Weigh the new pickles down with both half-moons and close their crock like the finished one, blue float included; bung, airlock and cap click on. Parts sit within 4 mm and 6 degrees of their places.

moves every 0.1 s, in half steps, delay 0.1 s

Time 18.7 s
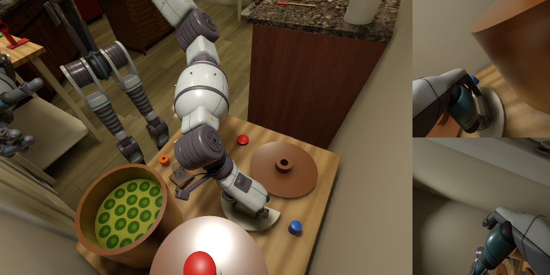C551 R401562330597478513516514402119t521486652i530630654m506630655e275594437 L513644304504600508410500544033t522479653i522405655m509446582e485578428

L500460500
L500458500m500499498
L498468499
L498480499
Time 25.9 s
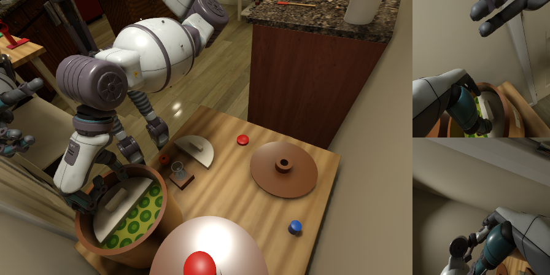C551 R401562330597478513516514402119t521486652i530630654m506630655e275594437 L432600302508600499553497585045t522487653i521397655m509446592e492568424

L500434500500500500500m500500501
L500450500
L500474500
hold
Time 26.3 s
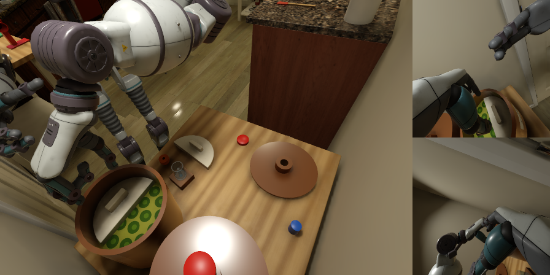C551 R401562330597478513516515402119t521486652i530630654m506630655e275594437 L432588302508600499553497585045t521487653i521397655m509446593e495563421

hold
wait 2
Lt500503500i501496501m500500505
Lt500511501i505487501m498494527
Lt500520500i508480500m498466552
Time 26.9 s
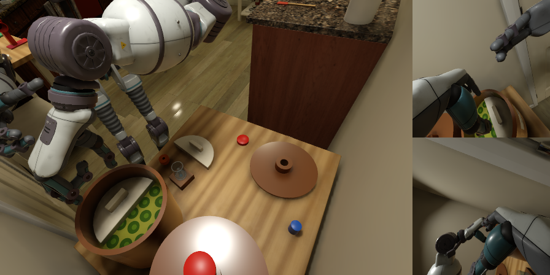C551 R401562330597478513516514402119t521486652i530630654m506630655e275594437 L432587302508600499553497585048t521488654i522394655m508446597e495562420

Lt500522498i508479498m501438552
Lt501516497i506490499m502438531
Li505495499m501457509
Lm501479500
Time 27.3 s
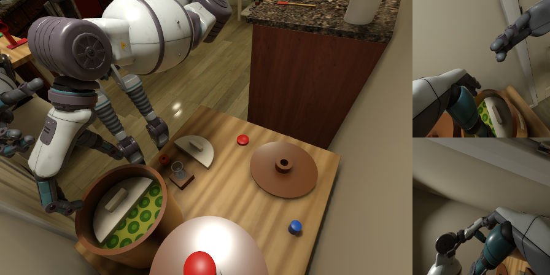C551 R401562330597478513516514402119t521486652i530630654m506630655e275594437 L432587302508600499553497585114t521512652i531372654m509384655e495562420

Lt500501500
Lm500497500
hold
L503494506t500490502i500503501m500505501
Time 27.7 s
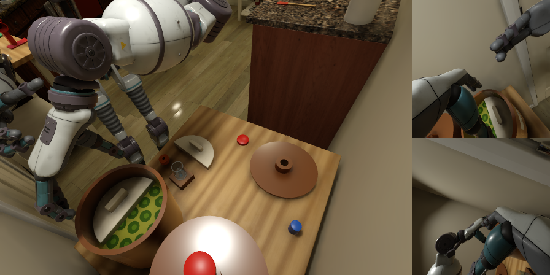C551 R401562330597478513516514402119t521486652i530630654m506630655e275594437 L432587302508600499553497585119t522514652i534371654m509370654e495562420

L510486515t500486502i500507501m500508500
L524490535499502497500t500485501i500510501m500511500
L541506561499506497500t500489500i500510500m500511500e542498559
L554522582499508497500t500490500i500509500m500511500
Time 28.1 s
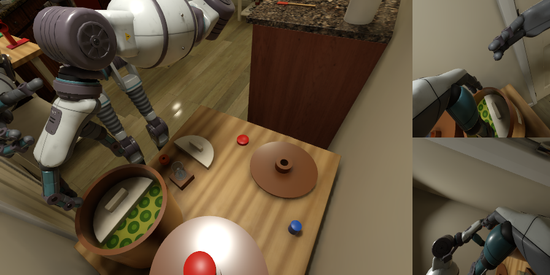C551 R401562330597478513516514402119t521486652i530630654m506630655e275594437 L435586307509600498554497584098t522499654i533380655m509380655e497562423

L562528592499508497500t499490500i500509500m500511500
L561532594502508497500t500489500i500509500m500510500
L560534591502508497500t500489500i500509500m500510500
L560540588500508496500t500491500i500509500m500511500
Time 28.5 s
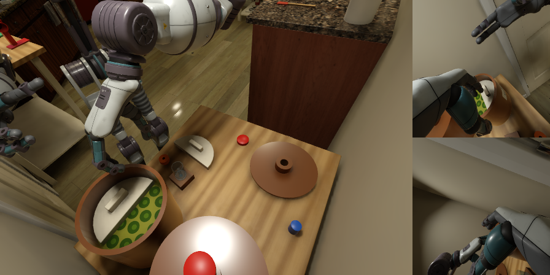C551 R401562330597478513516514402119t521486652i530630654m506630655e274594437 L448592325511599497559496581073t521486654i533392655m509393655e507563442

L558554587500508496500t500492500i500509500m500511500
L554562582501506498500t500492500i500510500m500511500
L551570576501506498500t500492500i500510500m500511500
L546578571500506496500t500493500i500511500m500506500
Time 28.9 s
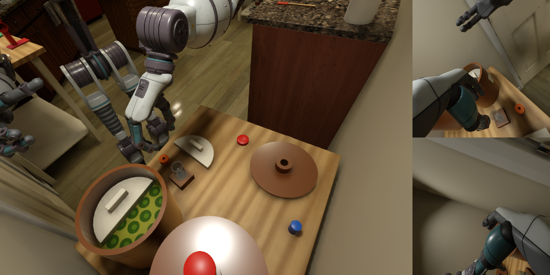C551 R401562330597478513516514402119t521486652i530630654m506630655e274594437 L460603343513599496563495578049t521476654i533404655m509407655e513564464

L545582570500506496500t500498500i500507500m500505500
L544580567501506498500t500501499i500503499m500502499
L543580565501506498500t500494499i500505499m500506499
L536578553499504497500t500499500i500502500m500501500
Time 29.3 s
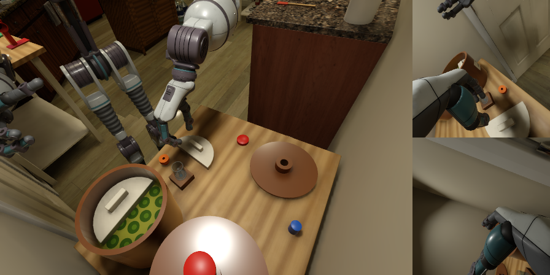C551 R401562330597478513516514402119t521486652i530630654m506630655e274594437 L469620357515599495566494575038t522472653i533413655m509414654e515565483

L525570536499502497500t500498500i500502500m500501500
L512552519500502500500t500501500i500499500m500498500
L503530506m500499500
L502514501
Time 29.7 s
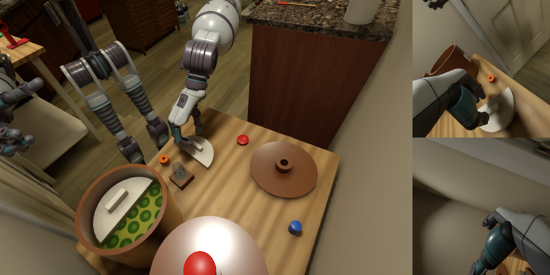C551 R401562330597478513516514402119t521486652i530630654m506630655e275594437 L474632363516599494567493574034t521469653i533415655m509415654e513566492

L500504500
hold
hold
hold
L500514500
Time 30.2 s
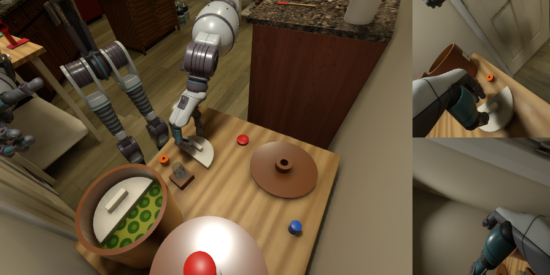C551 R401562330597478513516514402119t521486652i530630654m506630655e275594437 L474634364516599494568493573035t521470653i533414655m509414654e513567492

L502528501t500499500i500502500m500501500
L502538501500498500500t500496500i500505500m500505500
L503536499
L502530501t500496500i500505500m500505500
